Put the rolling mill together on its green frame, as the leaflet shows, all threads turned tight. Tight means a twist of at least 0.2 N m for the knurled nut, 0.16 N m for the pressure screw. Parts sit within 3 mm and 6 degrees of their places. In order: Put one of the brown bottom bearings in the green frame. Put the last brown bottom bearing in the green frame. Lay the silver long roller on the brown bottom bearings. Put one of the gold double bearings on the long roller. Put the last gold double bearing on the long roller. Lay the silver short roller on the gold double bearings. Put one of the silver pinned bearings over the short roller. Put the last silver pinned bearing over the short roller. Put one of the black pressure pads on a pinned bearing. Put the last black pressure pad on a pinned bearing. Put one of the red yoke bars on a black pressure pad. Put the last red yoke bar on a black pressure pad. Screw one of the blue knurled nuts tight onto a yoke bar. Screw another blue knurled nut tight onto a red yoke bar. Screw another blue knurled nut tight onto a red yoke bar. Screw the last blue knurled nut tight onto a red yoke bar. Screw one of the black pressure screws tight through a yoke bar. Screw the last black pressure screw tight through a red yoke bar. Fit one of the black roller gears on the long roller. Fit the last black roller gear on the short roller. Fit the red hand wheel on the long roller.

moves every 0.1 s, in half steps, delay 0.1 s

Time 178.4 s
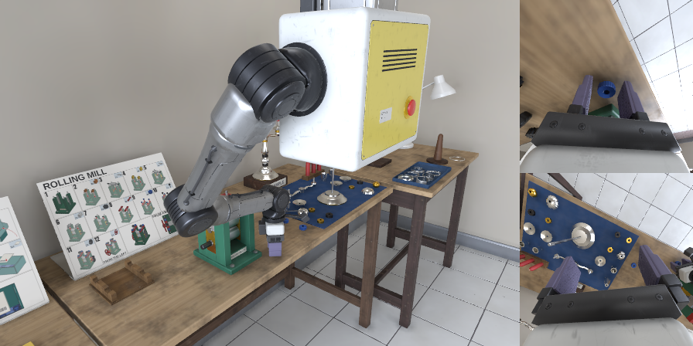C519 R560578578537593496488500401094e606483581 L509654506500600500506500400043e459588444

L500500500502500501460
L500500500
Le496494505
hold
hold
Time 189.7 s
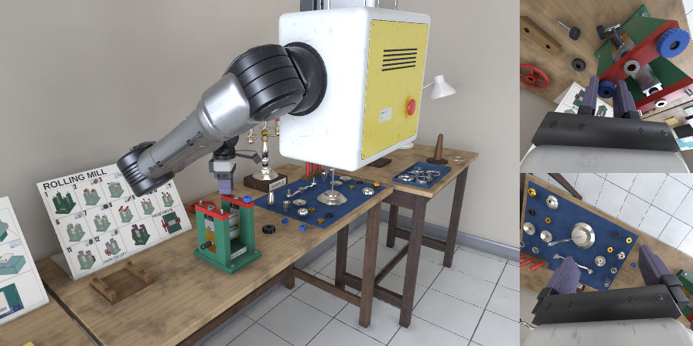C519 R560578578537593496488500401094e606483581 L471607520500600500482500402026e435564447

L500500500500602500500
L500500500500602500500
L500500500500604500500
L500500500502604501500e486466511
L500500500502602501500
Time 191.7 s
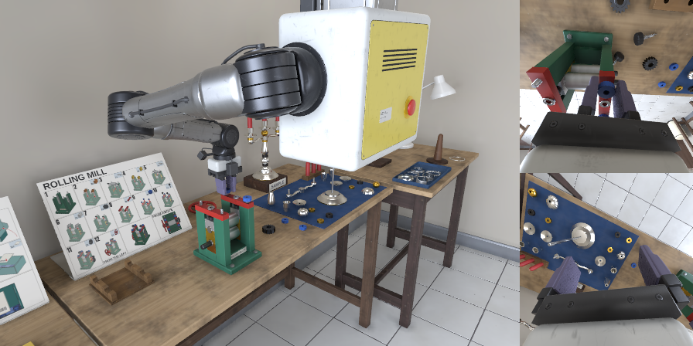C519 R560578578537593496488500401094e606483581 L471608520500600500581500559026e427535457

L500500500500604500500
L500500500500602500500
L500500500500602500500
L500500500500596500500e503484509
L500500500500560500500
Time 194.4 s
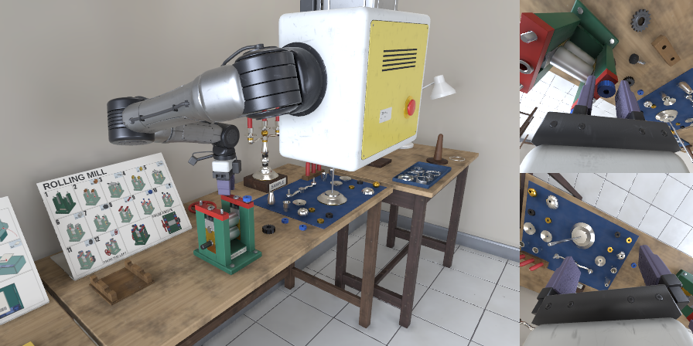C519 R560578578537593496488500401094e606483581 L472608520500600501521499598034e427539455

L500500500500392500500
L500500500500392500500e504522493
L500500500500392500500
L500500500500392500500
L500500500501392498500
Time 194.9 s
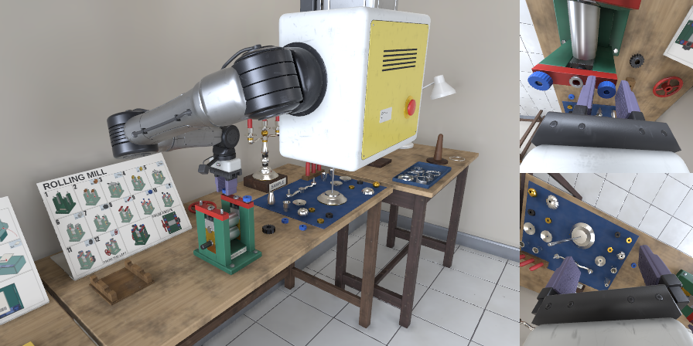C519 R560578578537593496488500401094e606483581 L471608520499600500420499561034e428546453

L500500500500392500500e507524492
L500500500500390500500
L500500500500392500500
L500502500500392500500
L500502500500392500500e511528491
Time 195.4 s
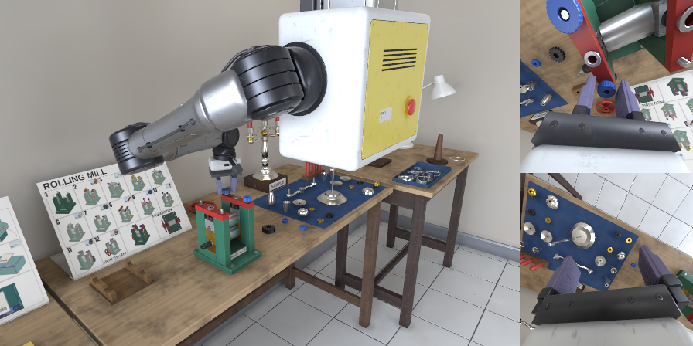C519 R560578578537593496488500401094e606483581 L471608520500600500407500463034e430554450

L500500500500392500500
L500500500502392501500
L502500501502392501500
L502500501500392500500e517530493
L500500500500392500500
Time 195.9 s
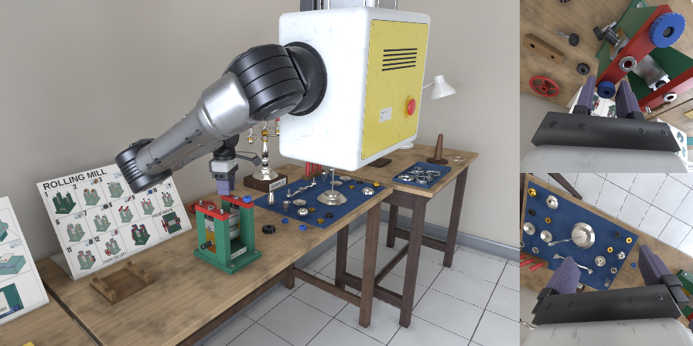C519 R560578578537593496488500401094e605483581 L471608520500600500474500404034e434563447

L500500500500398500500
L500500500500436500500
L500500500
hold
L500500500500500500466
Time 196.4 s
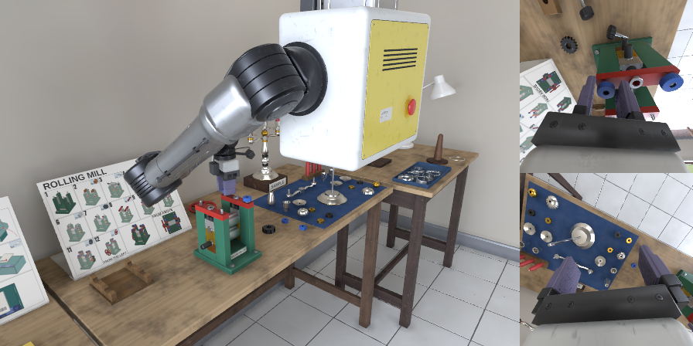C519 R560578578537593496488500401094e605482581 L471608520500600500551500414034e439569446

hold
hold
hold
hold
hold
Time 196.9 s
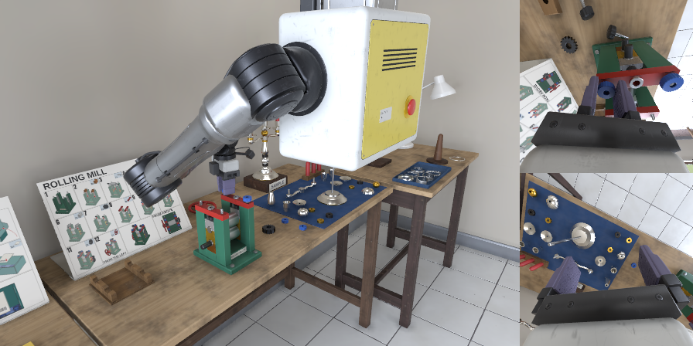C519 R560578578537593496488500401094e605482581 L471608520500600500551500414027e439569446

L500500500500508500500
L500500500500546500500e484480504
L500500500500588500500
L500500500500606500500
L500500500500608500500
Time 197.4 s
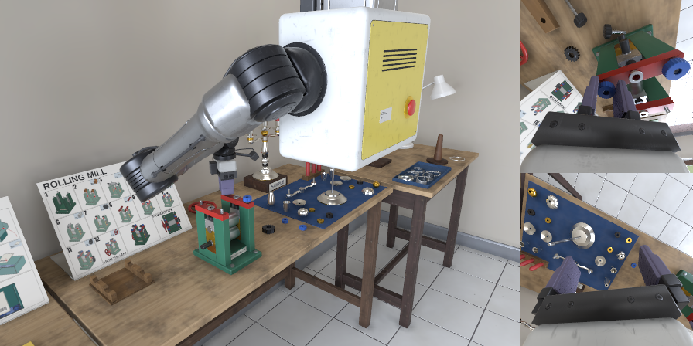C519 R560578578537593496488500401094e606483581 L471608520500600500519500402026e436566447

L500500500500608500500e481462509
L500500500500608500500
L500500500500608500500
L500500500500608500500
L500500500500610500500e488466513
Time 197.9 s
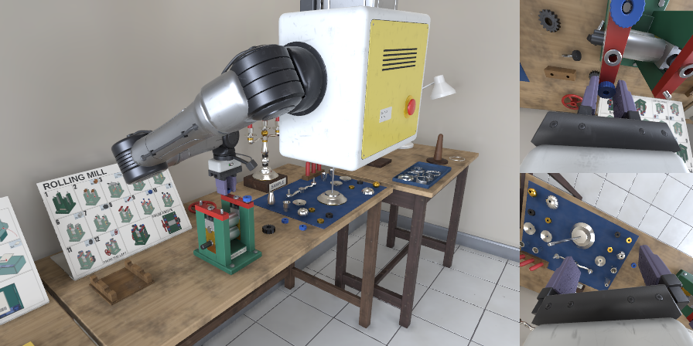C519 R560578578537593496488500401094e605482581 L471608520500600500426500433026e431557449

L500500500500608500500
L500500500500608500500
L500500500499608502500
L502500501499610502500e494470513
L502500501500608500500
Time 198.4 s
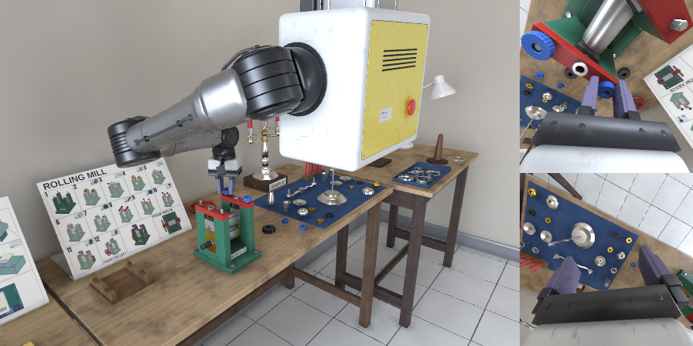C519 R560578578537593496488500401094e606483581 L471608520500600500404500529026e429549452

L502500501500608500500
L502500501500608500500e497472511
L502500501500610500500
L502500501500610500500
L502500501500608500500
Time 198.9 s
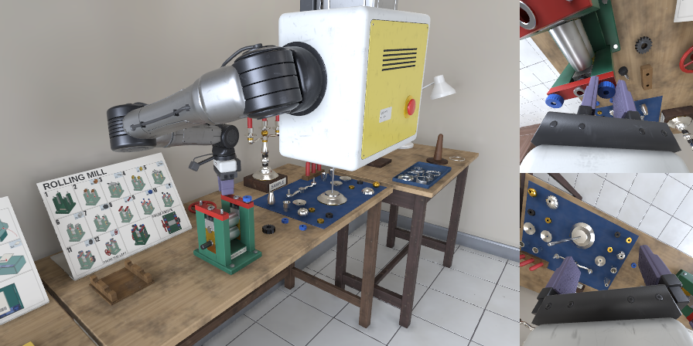C519 R560578578537593496488500401094e605482581 L471608520500600500476500597026e427541455

L502500501500608500500e498474512
L502500501500608500500
L502500501500608500500
L502500501500608500500
L502500501500608500500e500476508
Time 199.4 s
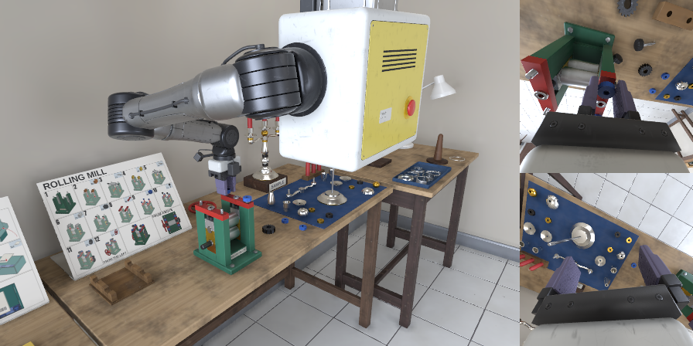C519 R560578578537593496488500401094e606483581 L471608520500600500570500571026e427535457

L501500498500608500500
L501500498500608500500
L501500498500610500500
L500500500500602500500e502478509
L500500500500562500500
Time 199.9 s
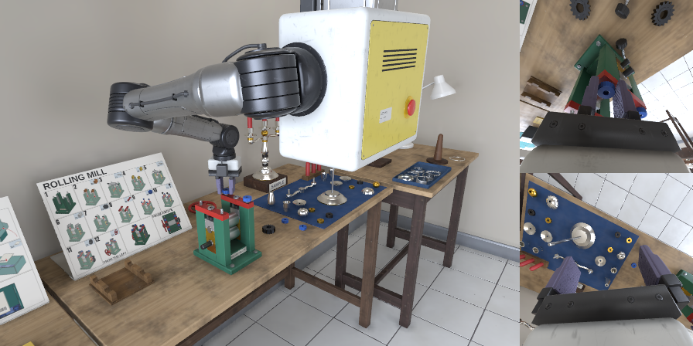C519 R560578578537593496488500401094e606483581 L471608520500600500597500476026e427530459

L500500500500522500500
hold
hold
L500500500500500500510
L500500500500500500508
hold
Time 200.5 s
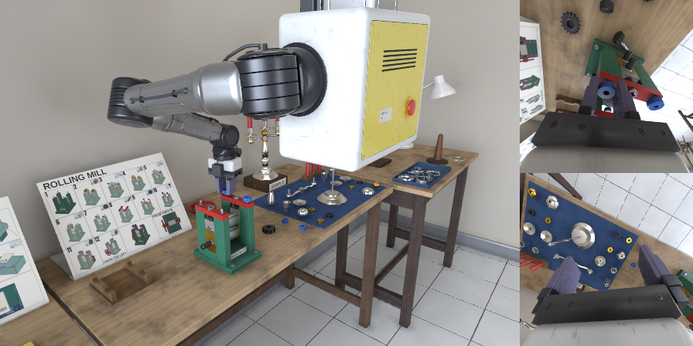C519 R560578578537593496488500401094e606483581 L471608520500600500587500450026e427528460

hold
hold
hold
L500500500500492500500
L500500500500454500500
L500500500502414501500
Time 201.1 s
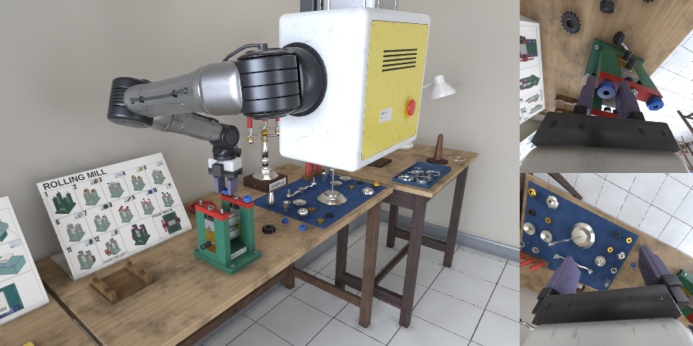C519 R560578578537593496488500401094e606483581 L471608520500600500588500452034e427528460

L500500500502396501500
L500500500500392500500
L500500500500390500500e500516494
L500500500500390500500
L500500500500392500500
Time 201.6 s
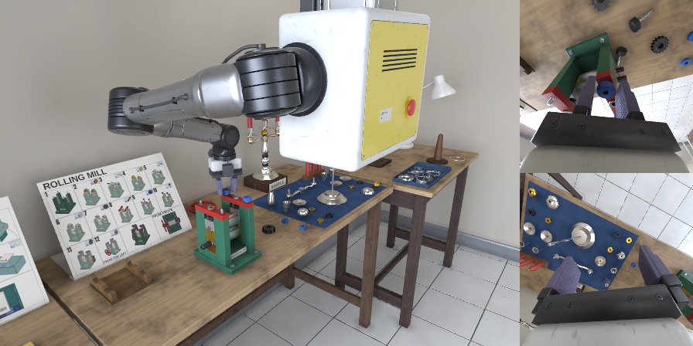C519 R560578578537593496488500401094e606483581 L471608520500600500591500542034e427533458

L500502500500392500500
L500500500500392500500e500518492
L500500500500392500500
L500500500500392500500
L501502498500392500500
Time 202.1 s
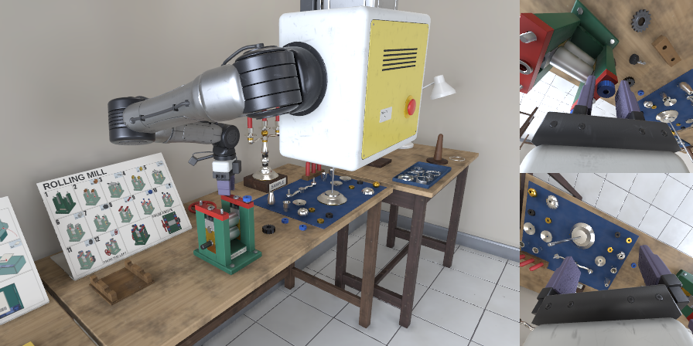C519 R560578578537593496488500401094e606482581 L472608520500600500521500598034e427539456

L500500500500392500500e501520490
L500500500502392501500
L500500500500392500500
L500500500501392498500
L500500500500392500500e505524491
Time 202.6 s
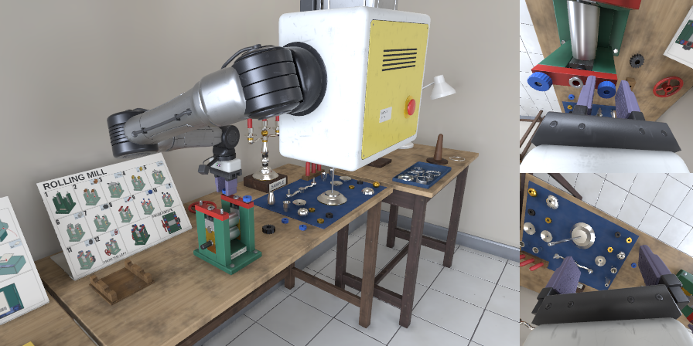C519 R560578578537593496488500401094e606483581 L471608520500600500421500561034e428546453

L500500500500392500500
L500500500500392500500
L500500500500392500500
L500502500500390500500e509526490
L500502500500390500500
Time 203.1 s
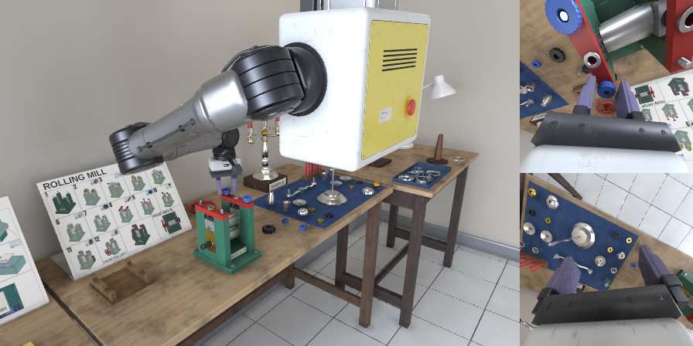C519 R560578578537593496488500401094e606483581 L471608520500600500407500464034e430554450

L500500500502392501500
L502500501502392501500
L500500500500392500500e515530492
L500500500500392500500
L500500500500392500500
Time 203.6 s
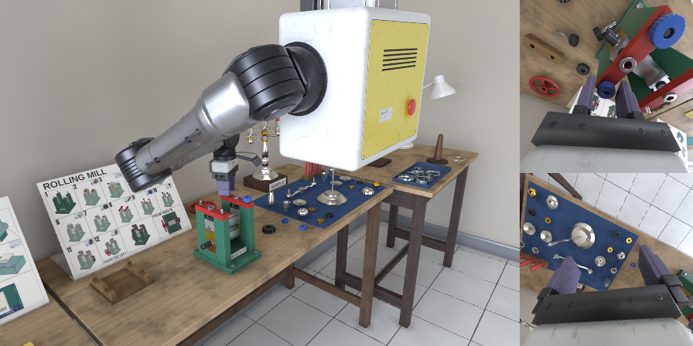C519 R560578578537593496488500401094e605483581 L471608520500600500484500401034e434562448

L502502501501400498500e519532493
L500502500500438500500
hold
L500498500500498500500
L500500500500500500466
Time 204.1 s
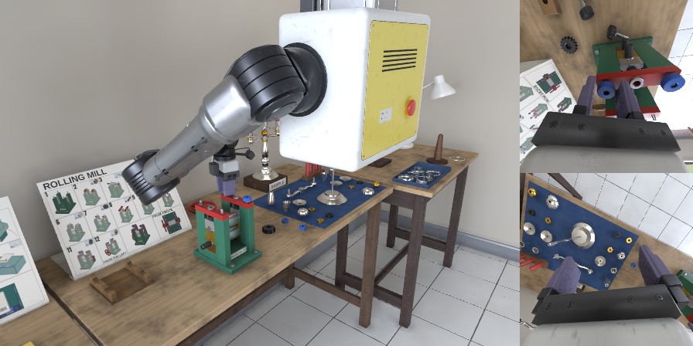C519 R560578578537593496488500401094e606483581 L471608520500600500550500414034e438568446

L500500500
hold
hold
hold
hold
L500500500500508500500
